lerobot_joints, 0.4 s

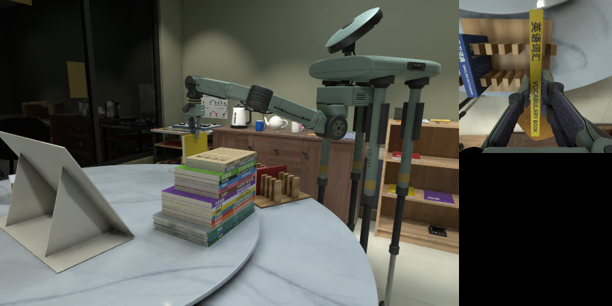R joints 5 110 91 62 72 98 -102, 724 -381 170, 0 0 -100, 55 -84 0, 14. Torso joints 598. Base. Camera 1203 956 379, -44 -88 -21, -90 45 1
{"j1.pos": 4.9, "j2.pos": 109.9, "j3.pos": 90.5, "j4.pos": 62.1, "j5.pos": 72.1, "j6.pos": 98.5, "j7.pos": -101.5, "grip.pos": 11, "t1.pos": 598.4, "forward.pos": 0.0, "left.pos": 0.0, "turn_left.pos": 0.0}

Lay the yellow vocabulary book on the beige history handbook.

{"j1.pos": -14.6, "j2.pos": 112.6, "j3.pos": 81.7, "j4.pos": 81.4, "j5.pos": 70.7, "j6.pos": 91.5, "j7.pos": -103.5, "grip.pos": 0, "t1.pos": 598.6, "forward.pos": 0.1, "left.pos": 0.1, "turn_left.pos": 0.0}
